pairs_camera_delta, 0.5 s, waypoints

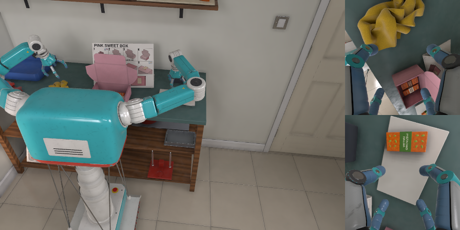R 29 -204 1589, 5 60 80, -57 67 -47, 77, tips 0 -45 123, 45 0 123, 0 45 123, -45 0 123. L -700 -268 1503, 14 53 83, -42 -73 54, 104, tips 0 58 123, 59 0 123, 0 -59 123, -59 0 123. Base. Camera 983, 3 -77 -63

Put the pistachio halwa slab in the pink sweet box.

R: position x=+63 y=-6 z=+16 rotation rx=-1.6 ry=+0.3 rz=-2.5 grip=+1 thumb thumb_x=+0 thumb_y=+0 thumb_z=+0 index index_x=+0 index_y=+0 index_z=+0 middle middle_x=+0 middle_y=+0 middle_z=+0 ring ring_x=+0 ring_y=+0 ring_z=+0 | L: position x=+0 y=+0 z=+0 grip=+1 thumb thumb_x=+0 thumb_y=+0 thumb_z=+0 index index_x=+0 index_y=+0 index_z=+0 middle middle_x=+0 middle_y=+0 middle_z=+0 ring ring_x=+0 ring_y=+0 ring_z=+0 | base forward=+0 left=+0 turn_left=+0.0
